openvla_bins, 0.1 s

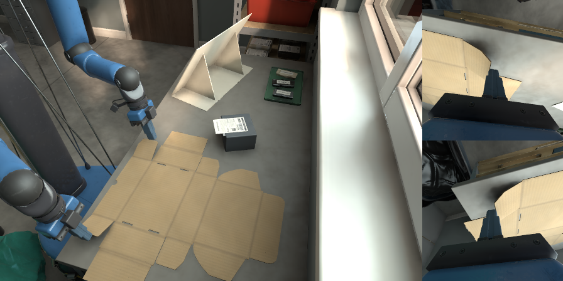R -332 249 728, 28 68 68, 30 -73 61, 0. L -213 -17 995, 22 79 57, 30 -61 74, 0. Base. Camera 738, 0 -71 -71

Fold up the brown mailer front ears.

121 129 128 127 129 128 1 123 129 127 128 129 128 0 128 128 128
